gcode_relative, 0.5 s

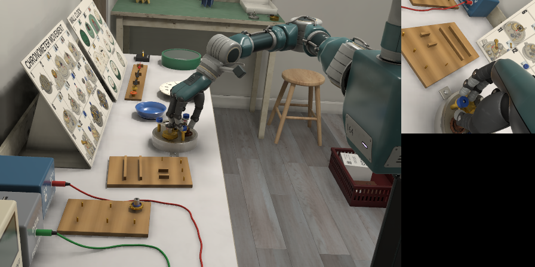R 441 -282 75, 6 3 -100, 90 43 6, 21, tips 17 29 124, 24 65 126, 7 66 125, -10 40 66, -22 39 59. Camera 600 920 623, -15 -89 -43, -99 13 8

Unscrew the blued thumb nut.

G91 G1 X1.3 Y1.5 Z0.4 A0.2 B-0.4 C-44.5 S21.5
M100 (thumb) -4.3 -0.8 -0.3
